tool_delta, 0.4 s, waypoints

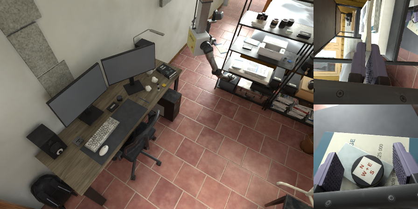R 1146 2037 2065, 54 39 75, 81 0 -59, 75. L 878 1689 2382, 51 12 -85, -7 99 10, 7. Base. Camera 2317, -1 80 60, 100 1 0

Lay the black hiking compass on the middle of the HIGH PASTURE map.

R500499501500500501467 L500500500500500500493 B500500500
